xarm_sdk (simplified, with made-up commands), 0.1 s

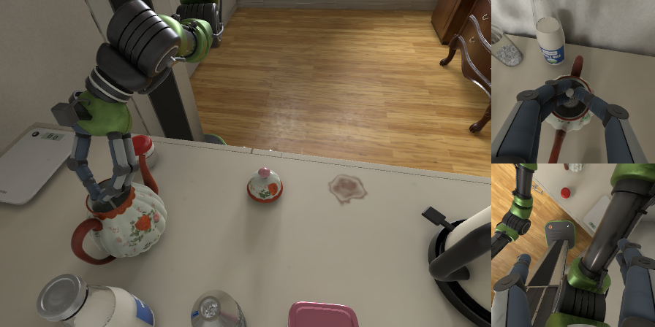R 257 -219 1400, 5 0 -100, 5 -100 0, 126, tips 0 -75 146, 12 74 147, -12 74 147. L 614 -254 1000, 50 -44 -74, -66 -75 0, 5, tips 0 11 145, 12 -12 146, -12 -12 147. Camera 946 -169 1327, -58 30 -76, 52 85 -7
right.set_servo_cartesian([256.6, -218.8, 1400.3, -180.0, -2.7, 2.7])
right.set_gripper_position(850)
right.move_thumb(0.0, -74.8, 145.6)
right.move_index(11.5, 73.6, 146.7)
right.move_middle(-11.5, 73.6, 146.7)
left.set_servo_cartesian([614.0, -253.5, 1000.4, 179.9, -42.1, -41.3])
left.set_gripper_position(36)
left.move_thumb(0.0, 10.6, 145.4)
left.move_index(11.5, -11.8, 146.4)
left.move_middle(-11.5, -12.0, 146.6)

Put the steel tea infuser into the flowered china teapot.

right.set_servo_cartesian([256.6, -218.8, 1400.3, -180.0, -2.8, 2.7])
left.set_servo_cartesian([614.4, -253.8, 1017.3, 179.9, -42.1, -41.3])
left.set_gripper_position(112)
left.move_thumb(0.0, 18.6, 145.4)
left.move_index(11.5, -17.8, 146.4)
left.move_middle(-11.5, -19.1, 146.6)
